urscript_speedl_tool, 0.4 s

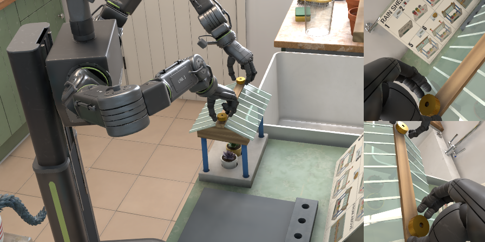R 43 808 1297, 0 100 0, 85 0 53, 34, tips 12 16 104, 20 63 105, 5 63 106, -8 34 55, -18 33 50. L 112 808 1496, 0 100 0, -83 0 55, 33, tips 13 -16 104, 20 -63 105, 5 -62 105, -8 -34 55, -18 -33 50. Base. Camera 1043, -5 53 84, 100 8 0

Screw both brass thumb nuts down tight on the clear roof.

speedl(in_tool([0.001, 0.002, 0.000, 0.00, 0.00, 0.00]), a=5) # right
rq_move(149) # right
set_thumb([0.000, 0.000, 0.000]) # right
set_index([0.000, 0.000, 0.000]) # right
set_middle([0.000, -0.003, 0.000]) # right
set_ring([0.000, -0.003, 0.002]) # right
set_little([0.000, 0.000, 0.000]) # right
speedl(in_tool([-0.003, -0.001, 0.001, 0.00, 0.00, 0.00]), a=5) # left
rq_move(149) # left
set_thumb([0.000, 0.000, 0.000]) # left
set_index([0.000, 0.000, 0.000]) # left
set_middle([0.000, 0.000, 0.000]) # left
set_ring([0.000, 0.000, 0.000]) # left
set_little([0.000, 0.000, 0.000]) # left
set_base([0.000, 0.000, 0.000])
